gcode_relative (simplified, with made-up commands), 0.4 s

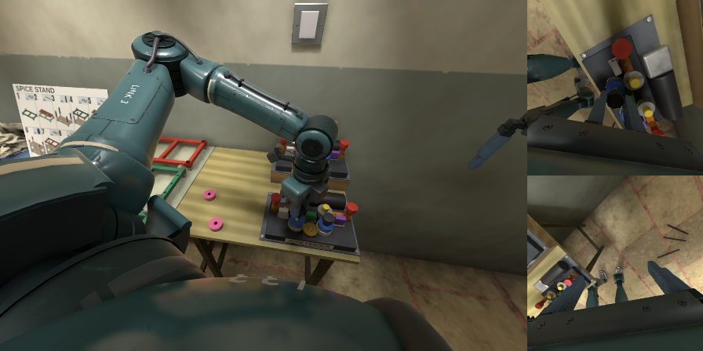R 546 -194 263, 0 0 -100, 0 -100 0, 110. L 363 126 109, 0 0 -100, 97 -23 0, 28. Base. Camera 96 48 480, 59 42 -69, 58 -81 0

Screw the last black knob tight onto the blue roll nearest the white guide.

T2 G91 G1 X0.0 Y-0.1 Z-10.0 A0.0 B0.0 C0.0 S21.8
